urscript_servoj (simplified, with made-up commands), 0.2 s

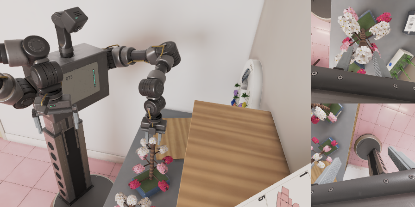R joints 154 41 -118 130 -74 47 -150, 362 -282 540, 0 0 -100, -60 -80 0, 110. L joints 108 9 -111 96 -71 16 112, 520 76 317, 0 0 -100, 90 44 0, 45. Torso joints 830. Base. Camera 1014 -626 1086, -48 69 -54, 80 60 5
right: servoj([2.6941, 0.7209, -2.0559, 2.2678, -1.2978, 0.8145, -2.6096])
right: rq_move(0)
left: servoj([1.8918, 0.1559, -1.9295, 1.6736, -1.2340, 0.2799, 1.9622])
left: rq_move(150)
set_torso([0.830])
set_base([0.000, 0.000, 0.0000])

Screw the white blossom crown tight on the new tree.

left: servoj([1.8853, 0.1569, -1.9219, 1.6674, -1.2426, 0.2817, 2.3909])
left: rq_move(176)
set_base([0.000, 0.000, -0.0001])
